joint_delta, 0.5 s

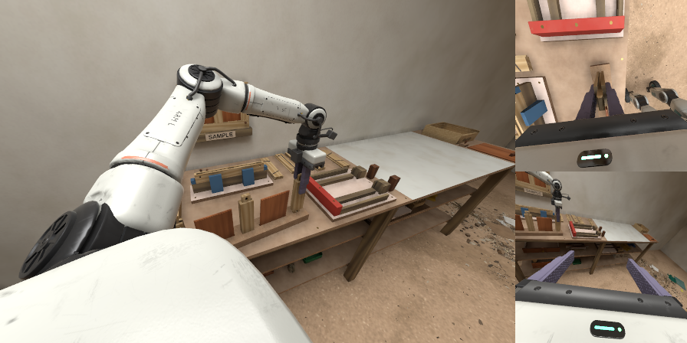R joints 13 59 50 121 -67 94 -22, 375 -335 419, 65 66 -38, 75 -64 18, 128. L joints -55 130 40 80 -64 74 9, 514 404 151, 0 0 -100, -13 -99 0, 21. Torso joints 403. Base. Head 57 33. Camera 119 75 542, 46 70 -55, 84 -55 0

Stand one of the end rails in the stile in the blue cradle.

R501501499500500499501500 L555508514460523583528479 B500500500
